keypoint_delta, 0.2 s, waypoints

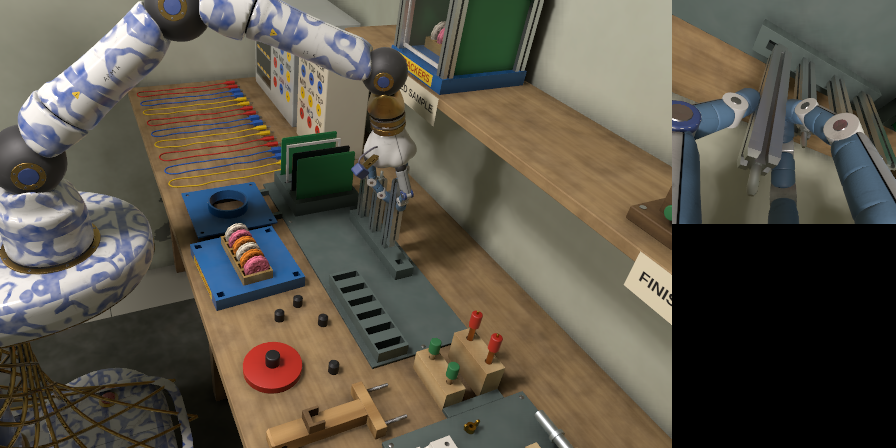R 149 565 878, 19 98 8, -38 0 92, 10, tips 0 -28 146, 5 1 147, -5 2 147. Base. Camera 737, 4 59 81, 100 -7 0

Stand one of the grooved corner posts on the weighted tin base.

R456490506495502475499502506t500521491i472485477m528485477 B500500500
